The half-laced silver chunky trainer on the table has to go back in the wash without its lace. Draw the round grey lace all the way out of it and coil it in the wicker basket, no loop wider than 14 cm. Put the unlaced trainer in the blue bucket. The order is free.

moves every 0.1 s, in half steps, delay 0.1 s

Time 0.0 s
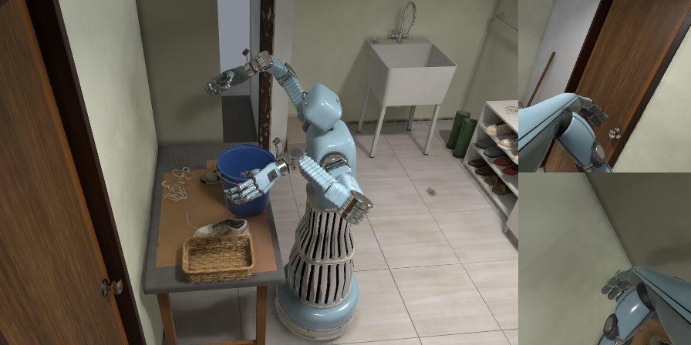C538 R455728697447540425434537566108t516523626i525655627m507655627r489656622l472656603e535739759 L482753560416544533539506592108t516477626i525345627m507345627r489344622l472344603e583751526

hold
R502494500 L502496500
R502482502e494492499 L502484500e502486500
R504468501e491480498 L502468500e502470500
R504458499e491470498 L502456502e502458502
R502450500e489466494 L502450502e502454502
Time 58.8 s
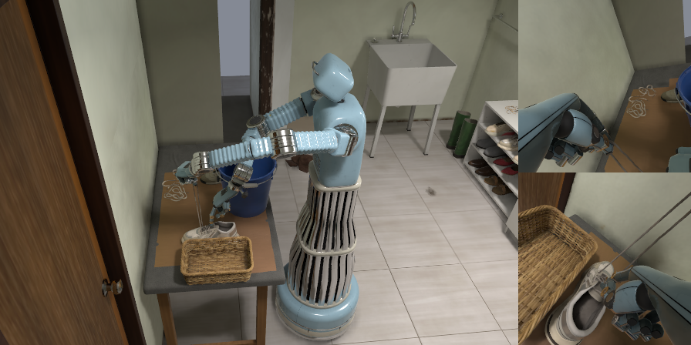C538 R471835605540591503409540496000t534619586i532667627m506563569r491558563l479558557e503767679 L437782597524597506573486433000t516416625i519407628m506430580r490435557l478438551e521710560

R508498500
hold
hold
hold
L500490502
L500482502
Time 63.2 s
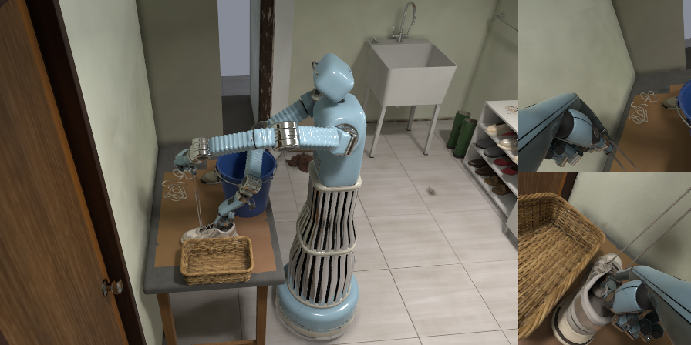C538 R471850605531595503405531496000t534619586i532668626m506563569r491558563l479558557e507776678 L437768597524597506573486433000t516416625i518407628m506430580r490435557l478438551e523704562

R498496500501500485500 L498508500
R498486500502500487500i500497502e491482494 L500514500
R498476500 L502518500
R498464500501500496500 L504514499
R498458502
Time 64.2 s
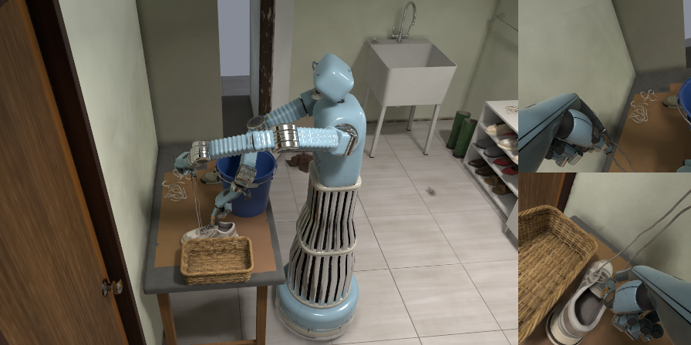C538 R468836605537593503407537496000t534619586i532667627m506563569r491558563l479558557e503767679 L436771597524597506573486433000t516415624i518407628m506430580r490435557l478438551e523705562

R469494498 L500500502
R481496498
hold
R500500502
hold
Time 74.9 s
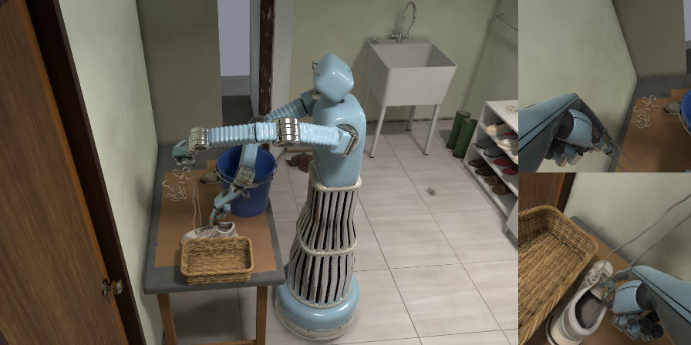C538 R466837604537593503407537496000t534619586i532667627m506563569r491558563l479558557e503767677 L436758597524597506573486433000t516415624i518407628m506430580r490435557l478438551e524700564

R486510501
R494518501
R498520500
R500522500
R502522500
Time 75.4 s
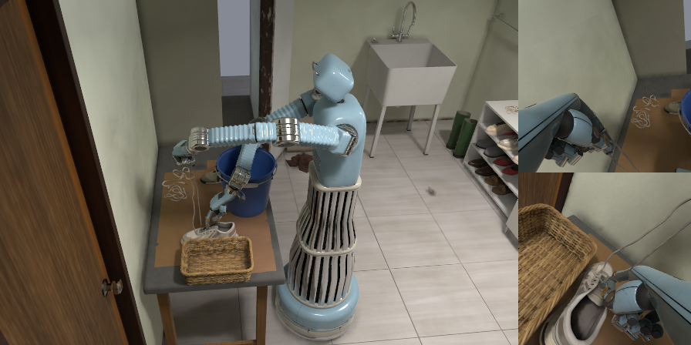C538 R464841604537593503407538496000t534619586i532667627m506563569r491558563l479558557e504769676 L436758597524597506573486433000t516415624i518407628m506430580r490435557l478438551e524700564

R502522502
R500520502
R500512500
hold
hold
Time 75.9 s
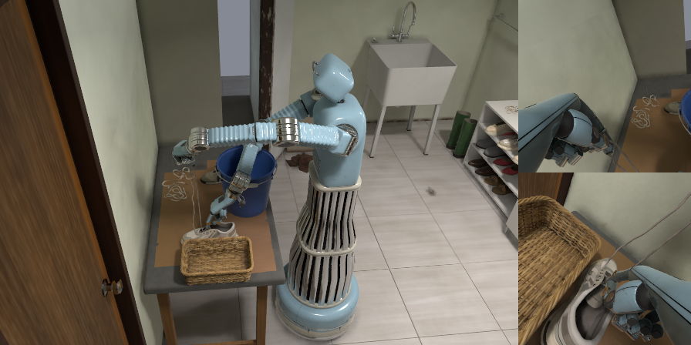C538 R464846604537593504407537496000t534619586i532667627m506563569r491558563l479558557e506771675 L436758597524597506573486433000t516415624i518407628m506430580r490435557l478438551e524700564

Ri500499501
hold
hold
L502500502
L505498503
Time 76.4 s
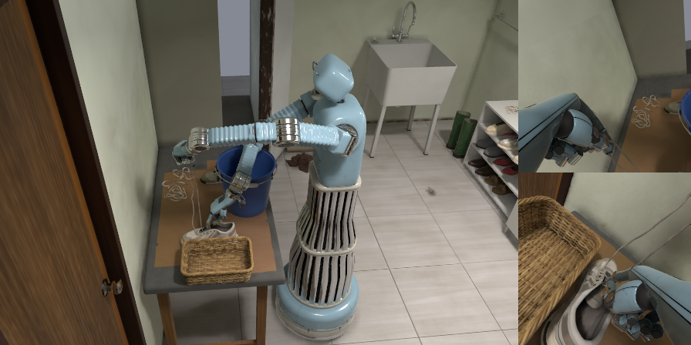C538 R464846604537593503407537496000t534619586i532666627m506563569r491558563l479558557e506771675 L436758597524597506573486433000t516415624i518407628m506430580r490435557l478438551e524700564

hold
hold
hold
hold
hold
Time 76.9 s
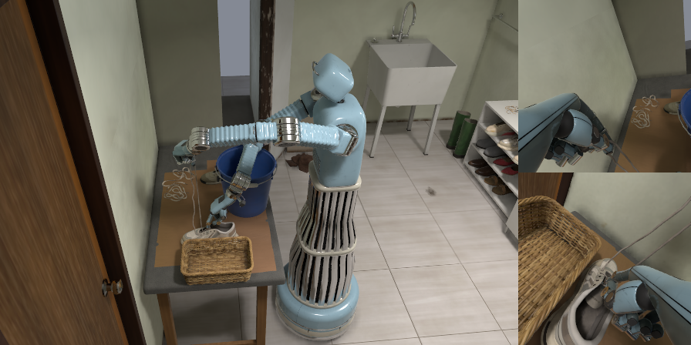C538 R464846604537593503407537496000t534619586i532666627m506563569r491558563l479558557e506771675 L436758597524597506573486433000t516415624i518407628m506430580r490435557l478438551e524700563

Ri500500499
hold
hold
Ri500500501
R500496502i500499501
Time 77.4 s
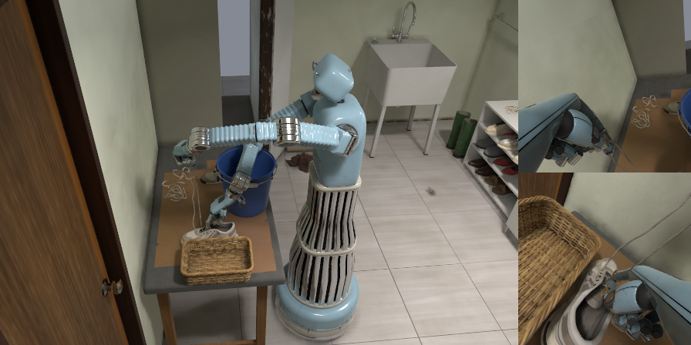C538 R464846604537593503407537496000t534619586i532667626m506563569r491558563l479558557e506771675 L436758597524597506573486433000t516415624i518407628m506430580r490435557l478438551e524700563

R500486502i500500501
R500476500
R502472500
R504472501
R506476501
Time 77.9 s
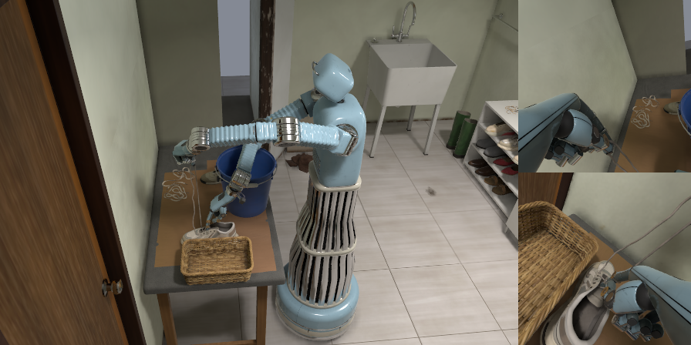C538 R464841604537593503407537496000t534619586i532666628m506563569r491558563l479558557e504769676 L436758597524597506573486433000t516415624i518407628m506430580r490435557l478438551e524700563

R508480498i500501499e493486504
hold
hold
hold
hold
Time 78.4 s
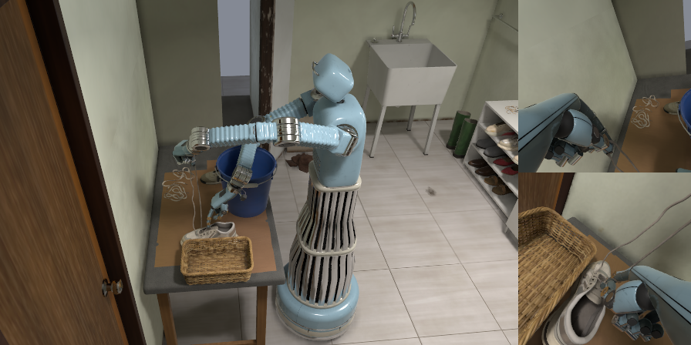C538 R465838603537593503407537496000t534619586i532667627m506563569r491558563l479558557e503767677 L436758597524597506573486433000t516415624i518407628m506430580r490435557l478438551e524700563

hold
hold
hold
hold
hold
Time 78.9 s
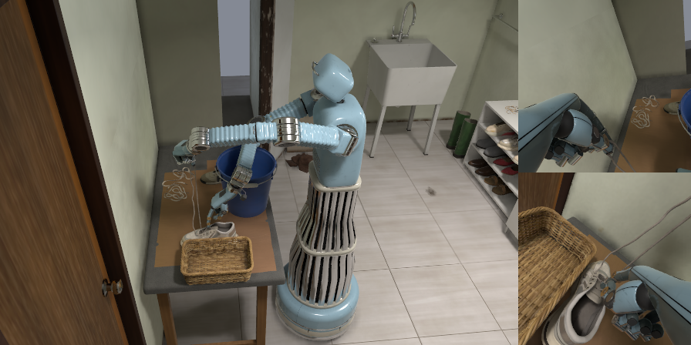C538 R465838604537593503407537496000t534619586i532667627m506563569r491558563l479558557e503767677 L436758597524597506573486433000t516415624i518407628m506430580r490435557l478438551e524700563

hold
hold
hold
hold
hold
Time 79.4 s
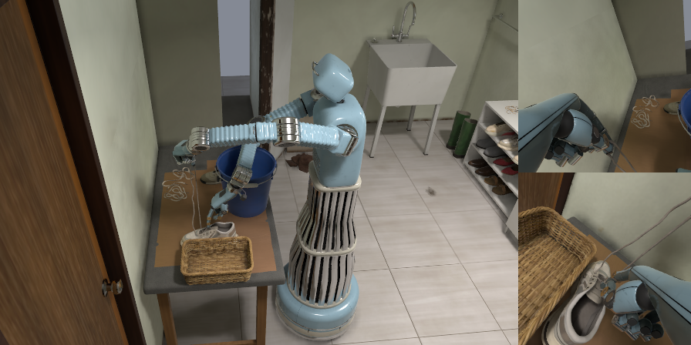C538 R465838604537593503407537496000t534619586i532667627m506563569r491558563l479558557e503767677 L436758597524597506573486433000t516415624i518407628m506430580r490435557l478438551e524700563

hold
hold
hold
hold
hold
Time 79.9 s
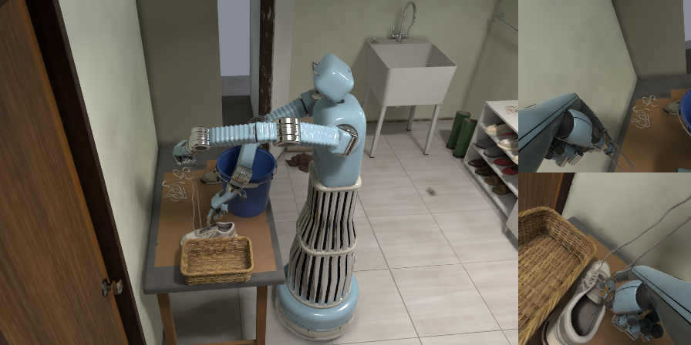C538 R465838604537593503407537496000t534619586i532667627m506563569r491558563l479558557e503767677 L436758597524597506573486433000t516415624i518407628m506430580r490435557l478438551e524700563

hold
hold
hold
hold
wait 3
R516500501
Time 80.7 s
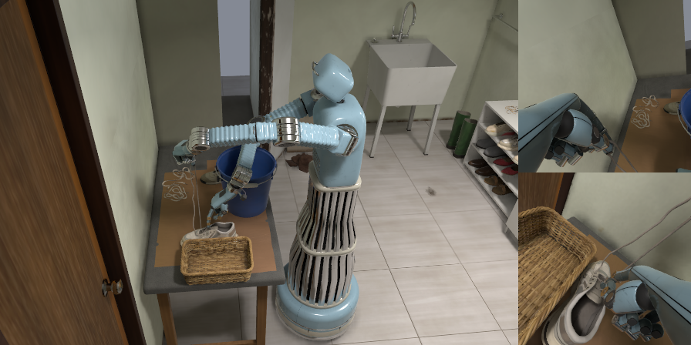C538 R465838604537593503407537496000t534619586i532667627m506563569r491558563l479558557e503767677 L436758597524597506573486433000t516415624i518407628m506430580r490435557l478438551e524700563

R529502500
R524510499
R516518499
R508528500
R502532500
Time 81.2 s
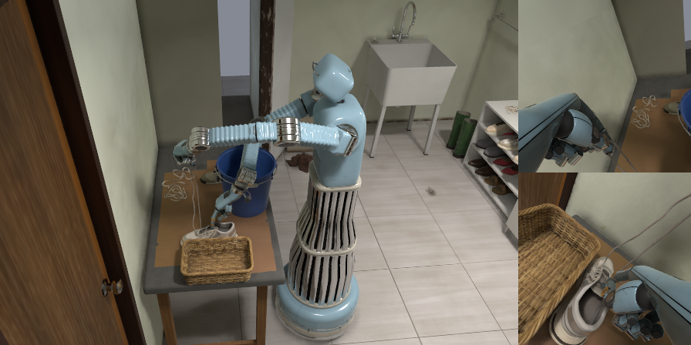C538 R471841603537593503407537496000t534619586i532667627m506563569r491558563l479558557e504770677 L436758597524597506573486433000t516415624i518407628m506430580r490435557l478438551e524700563

R500530500
R502528500
R502524500
R500518502
R500512502i500499500 L500494500
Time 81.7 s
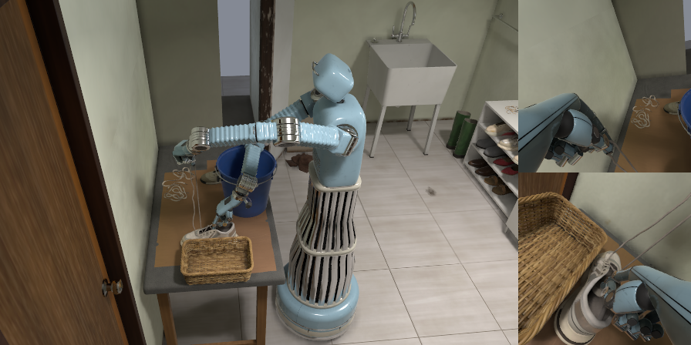C538 R471849603537593504407537496000t534619586i532667627m506563569r491558563l479558557e507774676 L436758597524597506573486433000t516415624i518407628m506430580r490435557l478438551e524700563

R502512502 L500490500
R502512502 L500488502
L498488500
Ri501499501 L498488498
L498488500
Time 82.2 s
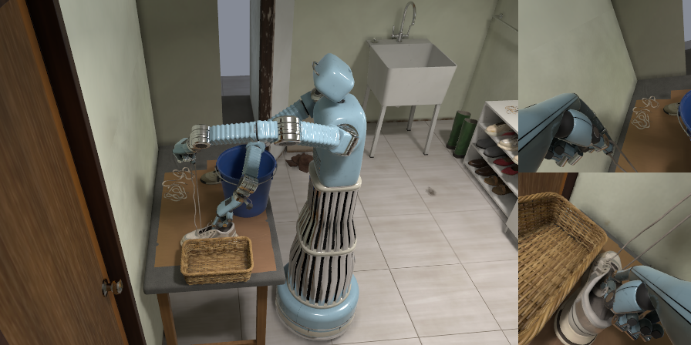C538 R471849603535594503406535496000t534619586i531666627m506563569r491558563l479558557e507775676 L437755597524597506573486433000t516415624i518407628m506430580r490435557l478438551e524699564

L500488500
Ri501500500 L500488500
Ri501501500
hold
hold
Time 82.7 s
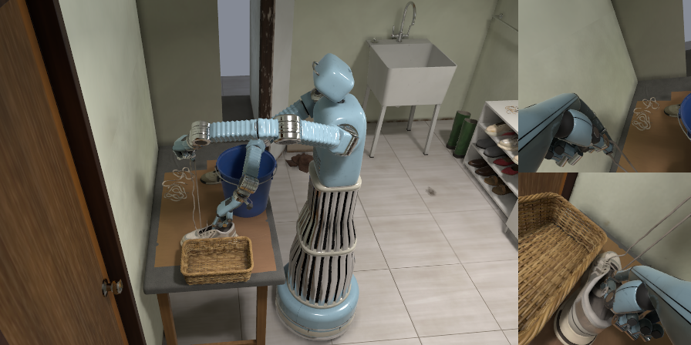C538 R471849603535594503406535496000t534619586i531666627m506563569r491558563l479558557e507775676 L437752597524597506573486433000t516415624i518407628m506430580r490435557l478438551e525698564

hold
Ri502500500
L496502499
Ri502501500
hold
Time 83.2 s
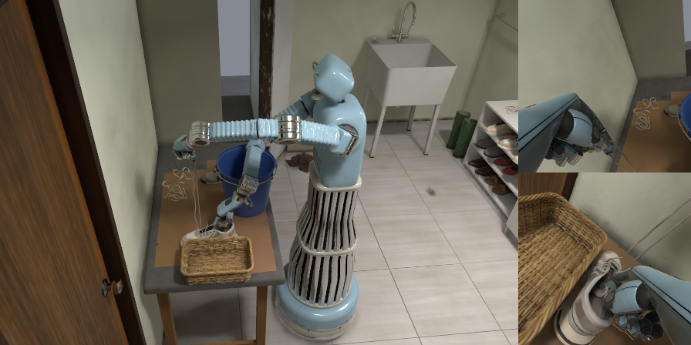C538 R471849603535594503406535496000t534619586i532666628m506563569r491558563l479558557e507775676 L436752597524597506573486433000t516415624i518407628m506430580r490435557l478438551e524699565

L498500498
Ri502502498
hold
hold
Ri501501499
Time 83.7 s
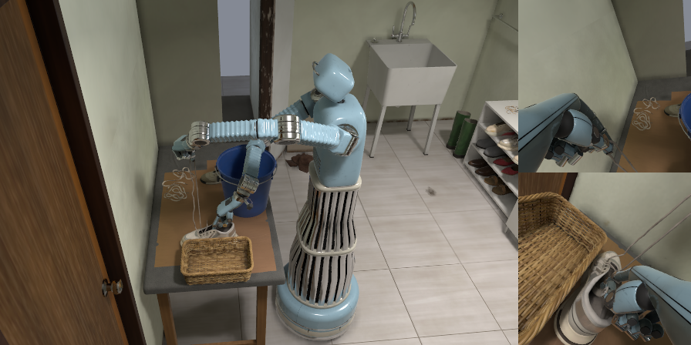C538 R471849603535594503406535496000t534619586i532667627m506563569r491558563l479558557e507775676 L436752597524597506573486433000t516415624i518407628m506430580r490435557l478438551e524699565

hold
L498496498
L498492498
L498488500
L498486500
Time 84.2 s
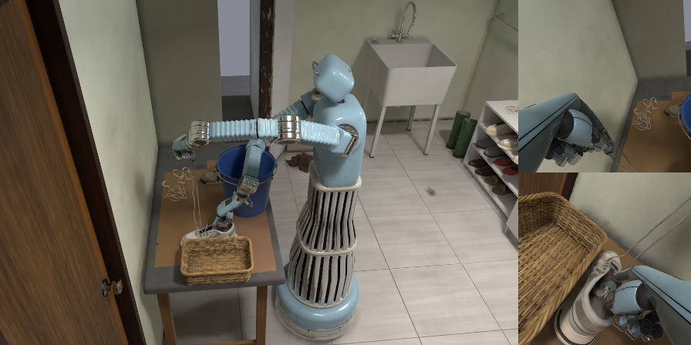C538 R471849603535594503406535496000t534619586i532667627m506563569r491558563l479558557e507775676 L436751597524597506573486433000t516415624i518407628m506430580r490435557l478438551e524698565

L498486500
L498488500
L500488498
L500488498
L498490498
